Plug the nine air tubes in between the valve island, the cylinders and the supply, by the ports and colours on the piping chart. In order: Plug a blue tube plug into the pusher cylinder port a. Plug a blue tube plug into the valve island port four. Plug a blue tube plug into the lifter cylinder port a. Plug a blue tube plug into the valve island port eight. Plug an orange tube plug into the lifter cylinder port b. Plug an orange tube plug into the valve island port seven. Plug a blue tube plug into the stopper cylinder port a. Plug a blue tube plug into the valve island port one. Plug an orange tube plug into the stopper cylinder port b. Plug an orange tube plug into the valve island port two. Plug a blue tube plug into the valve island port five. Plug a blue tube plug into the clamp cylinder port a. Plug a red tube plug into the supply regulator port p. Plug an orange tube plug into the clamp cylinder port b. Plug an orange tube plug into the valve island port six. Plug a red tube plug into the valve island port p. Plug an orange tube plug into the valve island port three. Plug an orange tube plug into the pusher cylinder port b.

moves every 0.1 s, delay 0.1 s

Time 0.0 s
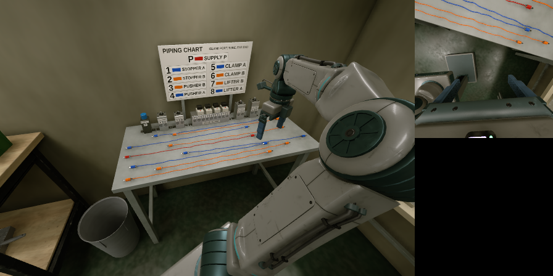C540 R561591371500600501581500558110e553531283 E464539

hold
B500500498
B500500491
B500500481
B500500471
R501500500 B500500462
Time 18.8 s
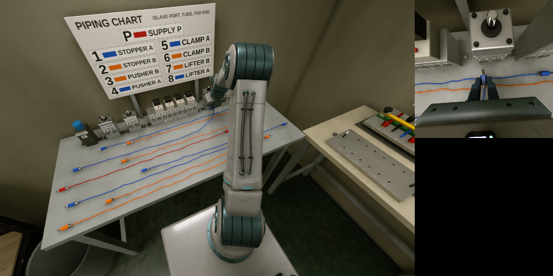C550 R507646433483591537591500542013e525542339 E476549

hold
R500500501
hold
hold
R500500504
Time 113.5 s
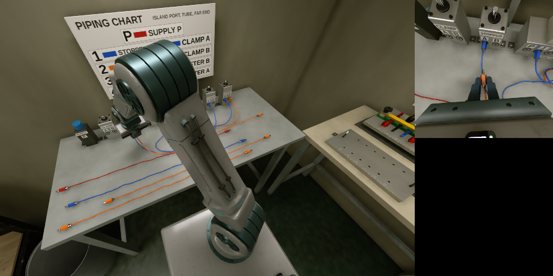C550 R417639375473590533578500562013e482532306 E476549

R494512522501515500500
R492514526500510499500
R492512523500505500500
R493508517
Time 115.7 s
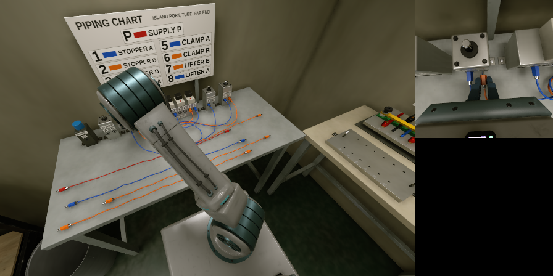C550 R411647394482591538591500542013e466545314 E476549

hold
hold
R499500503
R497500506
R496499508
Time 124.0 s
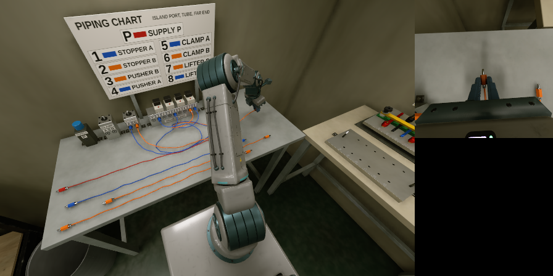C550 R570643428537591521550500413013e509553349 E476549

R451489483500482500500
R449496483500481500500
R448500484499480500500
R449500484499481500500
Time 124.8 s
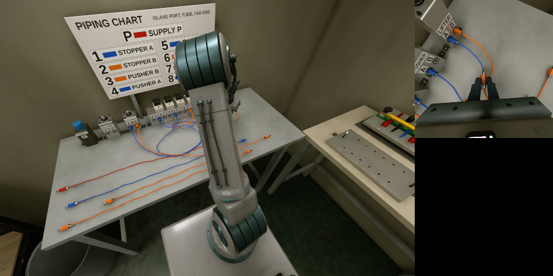C550 R529638414521590537587500452013e501534325 E476549

R448500484499480500500
R449500484500481500500
R450500484500481501500
R449500484500481501500
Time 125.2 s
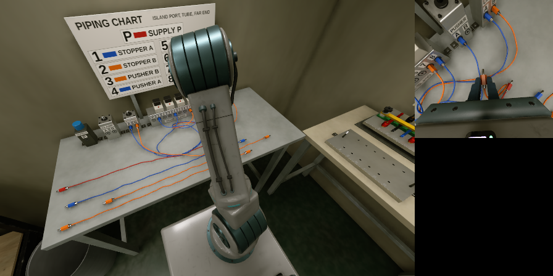C550 R507638408510590541597499477013e500530316 E476549

R449499485500481500500
R449499484500481500500
R449499484500480500500
R450500484500480500500
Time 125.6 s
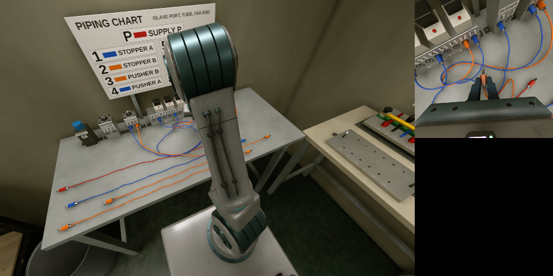C550 R486638401498590543600499505013e499527311 E476549

R449500485499481501500
R448501487499481501500
R448504492500483500500
R449509500500487500500
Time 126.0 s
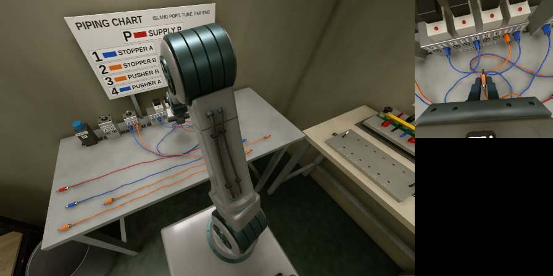C550 R465638395487591540595500533013e498527310 E476549

R457514511500492501500
R470517521500496501500
R483513522
R490508517
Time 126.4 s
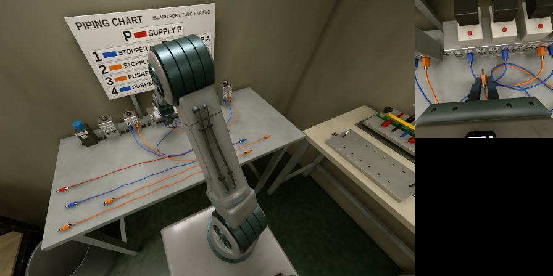C550 R449644400482591538591500542013e491533317 E476549

R495504511
R498503507
R499502504
R499500502
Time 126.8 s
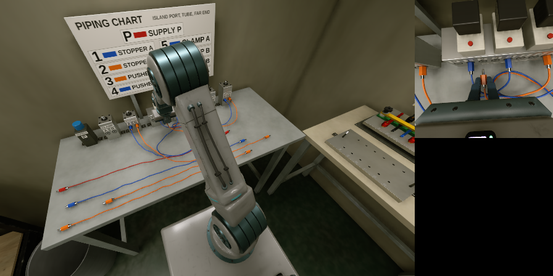C550 R447646405482591538591500542013e488536322 E476549

R499500501
hold
hold
hold
R499499504
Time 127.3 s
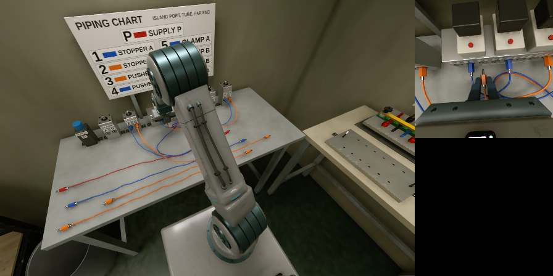C550 R446646405482591538591500542013e488537322 E476549

R498500508
R498501509
R498502507
R498501505
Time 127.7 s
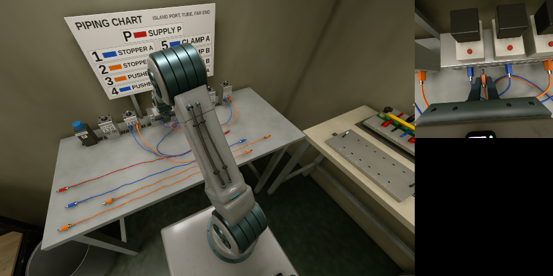C550 R446646408482591538591500542013e488538324 E476549

R498501504
R498501505
R498500505
R498499504
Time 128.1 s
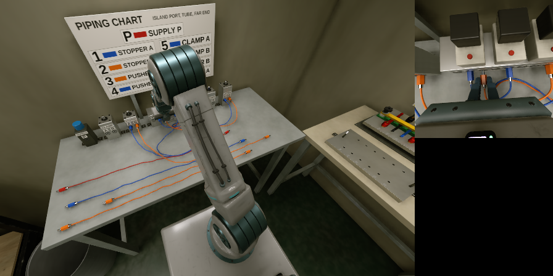C550 R445647410482591538591500542013e487539325 E476549

R499500503500500500500
hold
hold
R498500505
R496500508
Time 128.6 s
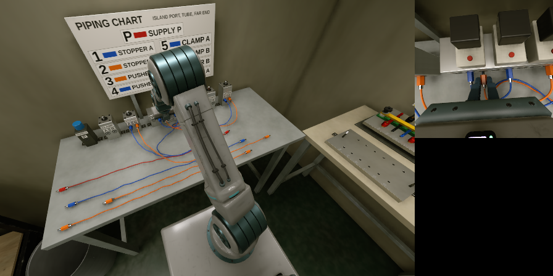C550 R444647410482591538591500542013e487540326 E476549

R495500510
R496500510
R495500510
R496500509
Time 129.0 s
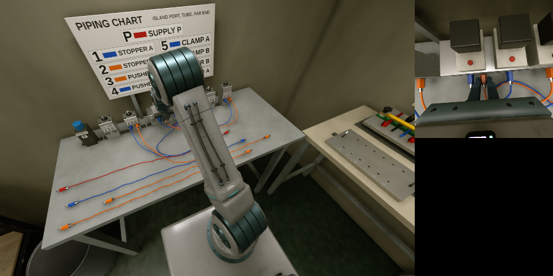C550 R444647412483591537591500542013e486541328 E476549

hold
hold
R498500504
R500500501
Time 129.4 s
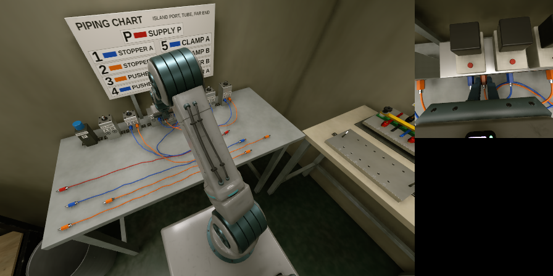C550 R443647413483591537591500542013e486542328 E476549

R500500499
hold
hold
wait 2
R500499500500500500510
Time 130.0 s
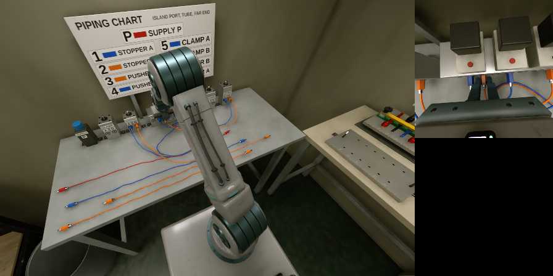C550 R444647412482591538591500542013e486541327 E476549

R500498499500500500507
R502491496
R506484490500500500504
R516478482500501500500
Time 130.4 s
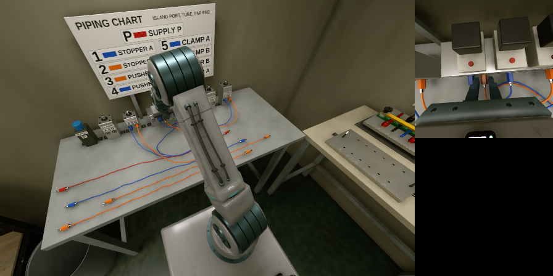C550 R444646411482591538591500542020e487540326 E476549

R525479475500504500500
R534484474500509500500
R538491476500515499500
R539496482500518499500
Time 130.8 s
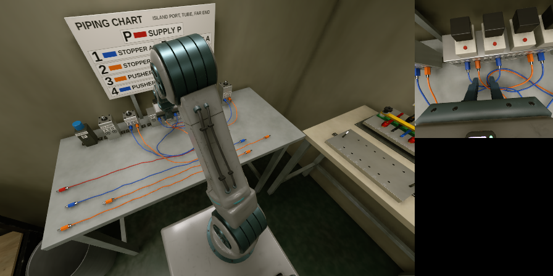C550 R453637403484591539593500537024e492532316 E476549

R537498487500519500500
R537500490499519500500
R538501492499519500500
R538501492500519499500
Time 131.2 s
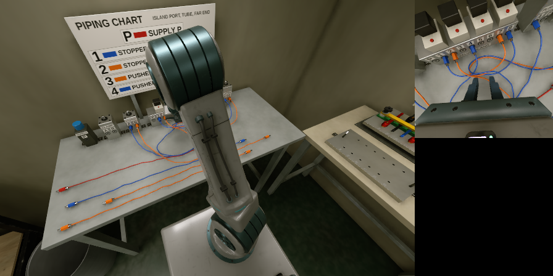C550 R469636396495591542599500511024e494528307 E476549

R538501492500519499500
R537501492500519500500
R538501493500519500500
R538501493500519499500
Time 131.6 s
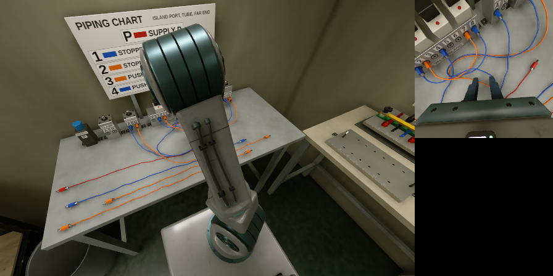C550 R485637393507591541599500484024e494526303 E476549

R537501492500519499500e493501495
R537501492500519500500e493502496
R538501492500519500500e495502498
R538501492500519499500e496502500
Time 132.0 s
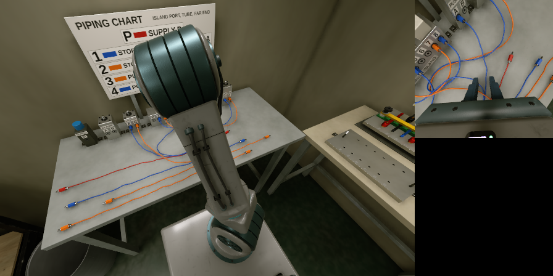C550 R500637390518591538591500457024e492526301 E476549

R537502492500519499500
R537502491500519500500
R538501492500519500500
R538501492500519499500
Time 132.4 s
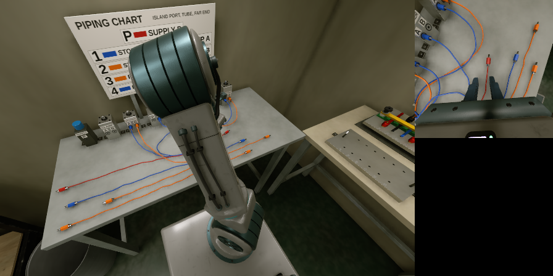C550 R516638386527591532576500434024e491527302 E476549

R537502491500519499500
R537504491500519500500
R539506492500518500500
R537512494500514500500
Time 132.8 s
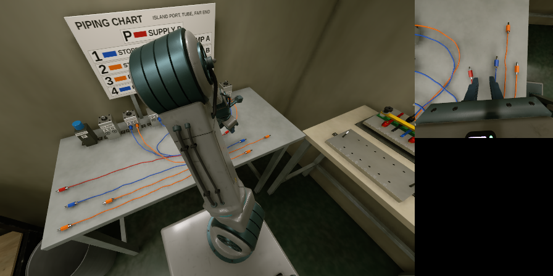C550 R532638383535591523555500416024e490528305 E476549

R532517496500510500500
R523518498
R513515500
R505510500
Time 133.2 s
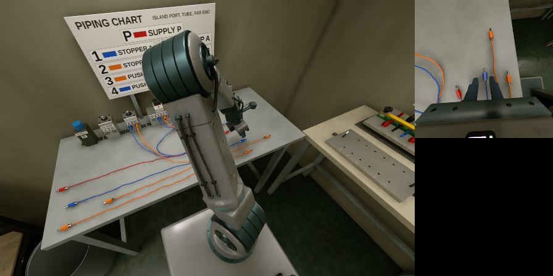C550 R545645381538591518541500409024e491531314 E476549

R502506500
R501504501
R501503501
hold
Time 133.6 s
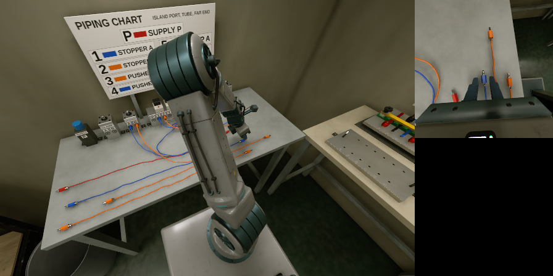C550 R547648381538591518541500409024e492533317 E476549

hold
hold
R499510500500499500500
R499520500500497500500
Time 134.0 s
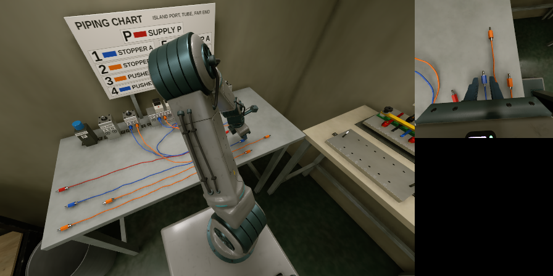C550 R547648381538591518542500409024e492533318 E476549

R500521500
R500515500
R500510500
R500507500
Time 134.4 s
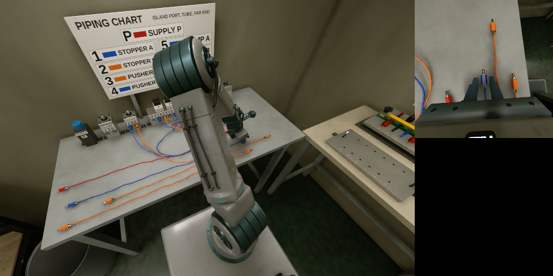C550 R546656381538591519544500410024e491536323 E476549

hold
hold
R500500500500500500475
hold
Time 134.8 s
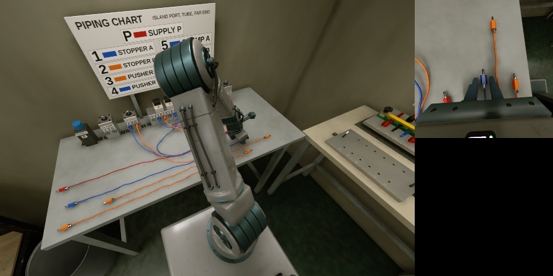C550 R547657381538591519544500410024e491537324 E476549

hold
hold
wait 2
R497487499500499500500
R493474498500498500500
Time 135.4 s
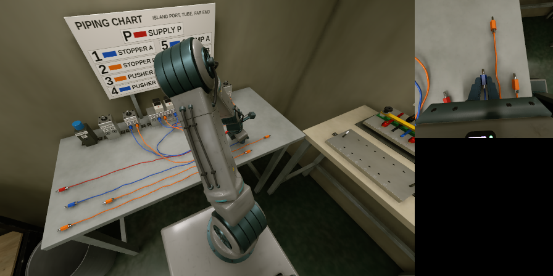C550 R546657381538591519544500410013e491537324 E476549

R486465497500493500500
R480464499499487500500
R476470502499483500500
R473479505500482500500
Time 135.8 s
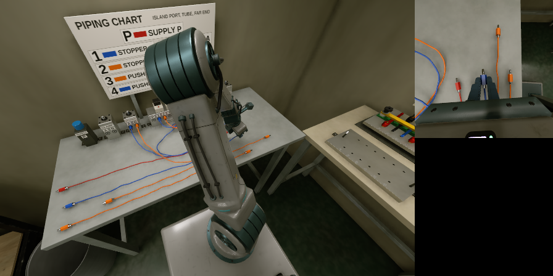C550 R540643381535591523556500417013e493530311 E476549

R471488509500481500500
R469493510500481500500
R469497511500481500500
R468499511500480500500
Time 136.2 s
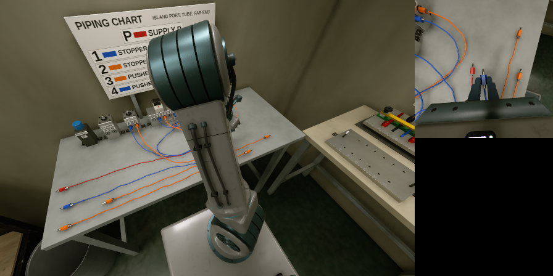C550 R527638384528591532576500435013e496525303 E476549

R468500511500480500500
R468500511500481501500
R468500510500481501500
R469499511500481501500
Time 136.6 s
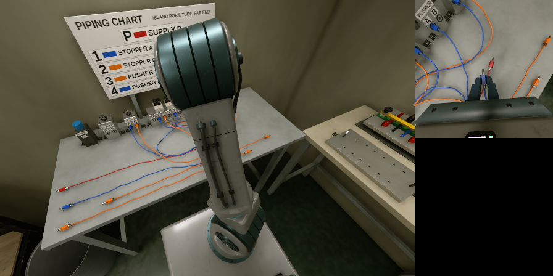C550 R514638389518591538591500458013e499525302 E476549

R469499511500481500500
R468499511499481500500
R468500511499480500500
R468499511500480501500
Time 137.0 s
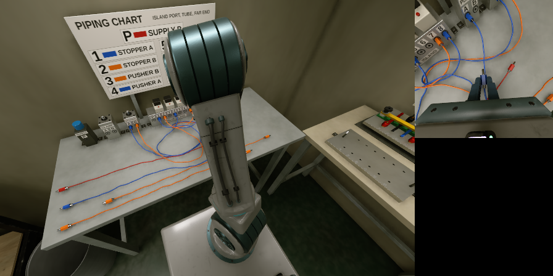C550 R501638393507591541599499485013e501525304 E476549

R468499511500481501500
R468500511500481501500
R469501512500481500500
R469502513500480500500
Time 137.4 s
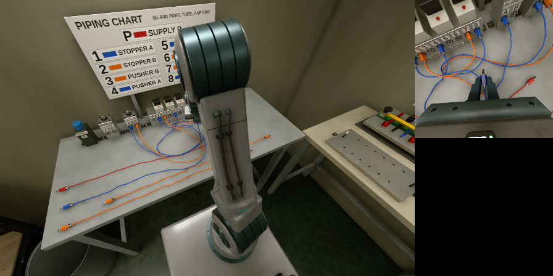C550 R488638398495591541599500513013e503526309 E476549

R468504516500480500500
R467508519500482501500
R470513523499487501500
R475516525500493500500
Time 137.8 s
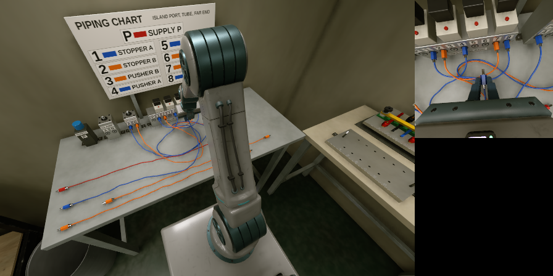C550 R474640405484591538592500539013e504529317 E476549

R482513523
R489509516
R495504510500500501500
R497502507
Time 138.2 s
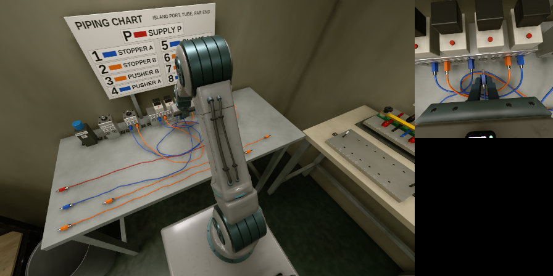C550 R468645413483591537591499542013e500535327 E476549

R498502504
R499501502
R500500501
hold
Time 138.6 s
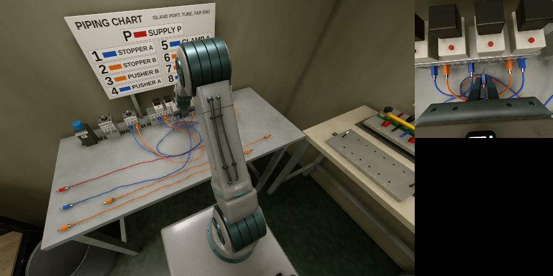C550 R467646415483591537591500542013e500537329 E476549

hold
R499500504
R498500507501500500500
R497501508
R497502506
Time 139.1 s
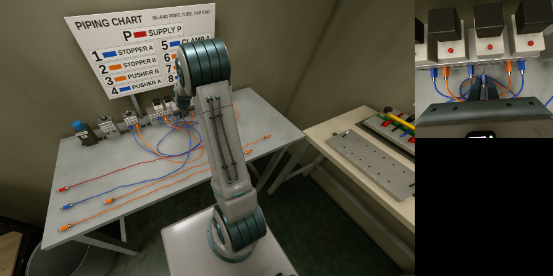C550 R466646417483591537591500542013e500537330 E476549

R498502505
R498502504
R498500505
R498499505
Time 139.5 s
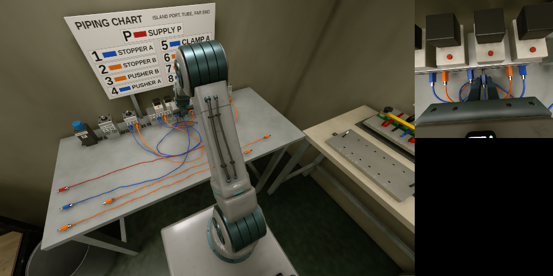C550 R465647419483591538591500542013e499539331 E476549

R498500504
hold
hold
R497500505
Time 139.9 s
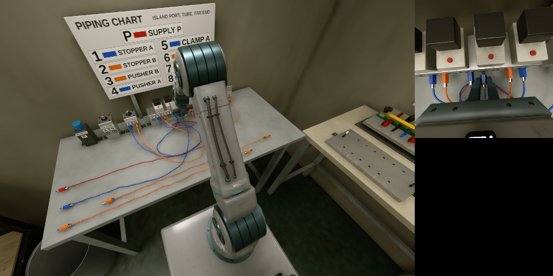C550 R465647420483591537591500542013e498539332 E476549

R496500508
R495500510
R495500509
R495500510
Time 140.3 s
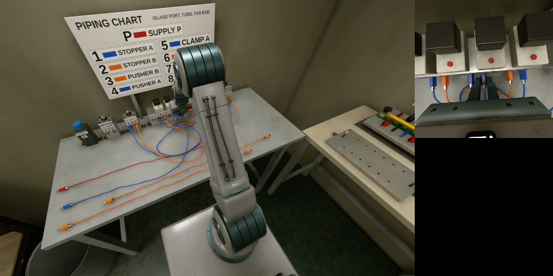C550 R464646422483592536591500542013e497540333 E476549

R496500509
hold
R496500507
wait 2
R498500504
R499500501
